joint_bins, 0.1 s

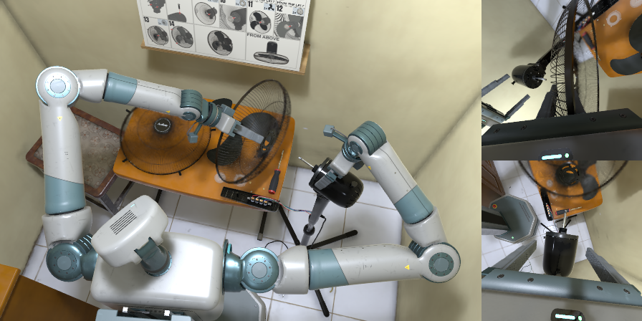R joints 104 86 -72 125 -69 103 -11, 403 -442 1066, 14 15 -98, 82 -57 3, 128. L joints 122 11 -114 109 -61 20 45, 504 -205 1048, 3 -72 -69, 63 55 -54, 24. Torso joints 627. Base. Camera -163 -246 2259, 43 6 -90, 8 -100 -3

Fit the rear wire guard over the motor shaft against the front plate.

126 134 128 127 127 130 121 255 128 128 128 128 128 128 128 1 128 128 128 128
